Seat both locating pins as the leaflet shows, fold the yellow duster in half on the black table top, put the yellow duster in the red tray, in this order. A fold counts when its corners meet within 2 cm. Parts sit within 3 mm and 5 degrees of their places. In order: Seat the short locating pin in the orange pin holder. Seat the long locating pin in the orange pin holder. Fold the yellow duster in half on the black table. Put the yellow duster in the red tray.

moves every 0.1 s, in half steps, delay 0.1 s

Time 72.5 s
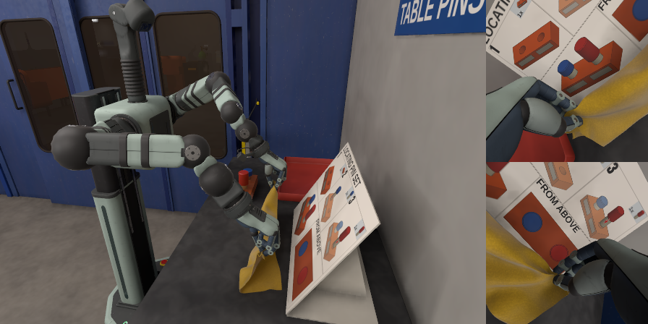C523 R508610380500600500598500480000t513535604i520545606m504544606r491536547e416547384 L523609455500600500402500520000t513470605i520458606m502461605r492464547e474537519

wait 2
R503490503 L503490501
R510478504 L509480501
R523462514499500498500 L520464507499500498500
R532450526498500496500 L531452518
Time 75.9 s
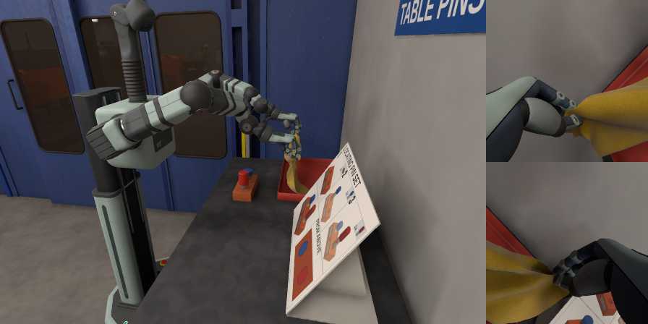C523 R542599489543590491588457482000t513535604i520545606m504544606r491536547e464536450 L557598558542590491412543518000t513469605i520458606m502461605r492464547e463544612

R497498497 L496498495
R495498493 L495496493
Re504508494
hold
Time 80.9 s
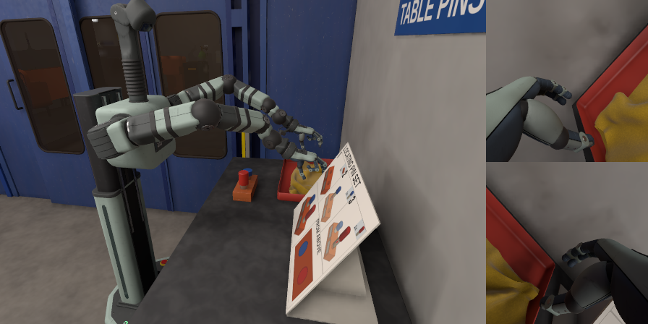C523 R558614483533594493592467481059t513504604i520575606m506575605r492534556e468548453 L573613557532594493408533519058t512496605i520425605m505425605r492466555e477546597

R473476498503500512500 L477476507503500512500
R488490498 L488488503
hold
hold
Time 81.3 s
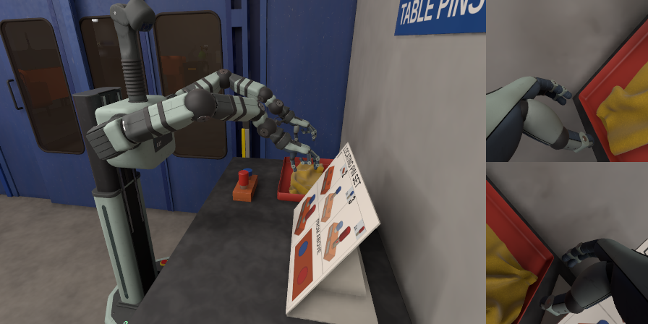C523 R551608483524597495595475480059t513504604i520575606m506575605r492534556e466542450 L567607559524597494405525519058t512496605i520425605m505425605r492466555e474542599

hold
hold
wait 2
L498498496
hold
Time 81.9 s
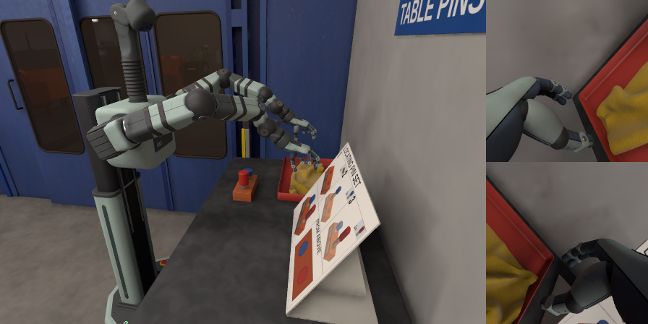C523 R552608483524597495595475480059t513504604i520575606m506575605r492534556e466542450 L567607559524597495405525519058t512496605i520425605m505425605r492466555e474542599

hold
hold
hold
hold
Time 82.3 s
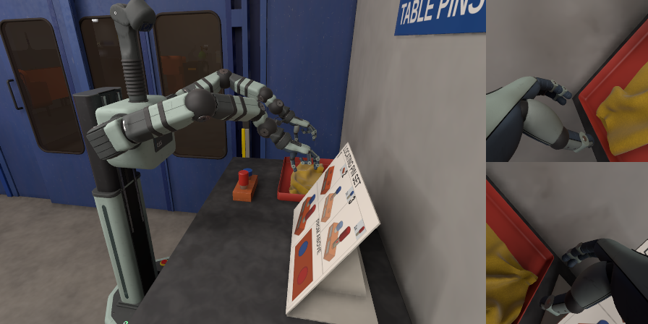C523 R552608483524597495595475480059t513504604i520575606m506575605r492534556e466542450 L567607559524597495405525519058t512496605i520425605m505425605r492466555e474542599

hold
hold
hold
hold
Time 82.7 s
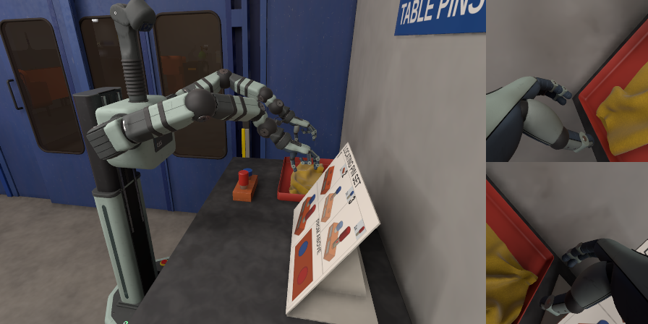C523 R552608483524597495595475480059t513504604i520575606m506575605r492534556e466542450 L567607559524597495405525519058t512496605i520425605m505425605r492466555e474542599

done
